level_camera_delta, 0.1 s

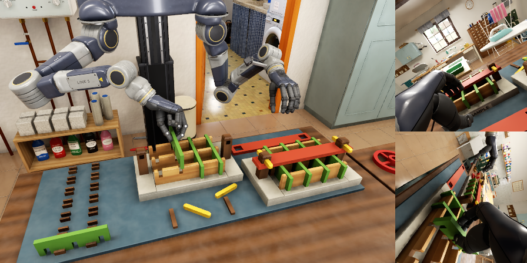R -70 459 666, 17 89 -43, 96 -5 28, 5, tips 15 36 124, 24 55 126, 7 56 125, -10 42 56, -22 41 51. L 281 431 796, -4 88 -47, -25 45 86, 55, tips 15 -12 124, 21 -82 125, 4 -82 125, -12 -82 122, -28 -84 109. Base. Camera 596, 0 55 83, 100 -1 0

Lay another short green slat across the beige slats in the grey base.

R500508501499501499495t503515495i498492497m499491496r500500500l501499501 L500500500500500500501t500500500i500500500m500500500r500500500l500500500 B500500500
